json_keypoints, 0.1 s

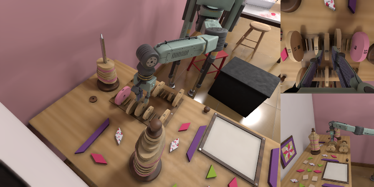R 869 -144 116, 0 0 -100, -17 -99 0, 27. Base. Camera 1310 16 695, -61 -24 -76, -43 90 6
{"arm": {"points": [868.8, -143.9, 235.5, 873.1, -120.6, 115.6, 865.0, -167.3, 115.5]}, "base": [0.0, 0.0, 0.000]}

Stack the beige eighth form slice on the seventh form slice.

{"arm": {"points": [868.6, -143.9, 232.9, 873.1, -120.4, 113.0, 865.0, -167.2, 112.9]}, "base": [0.2, 0.0, 0.000]}
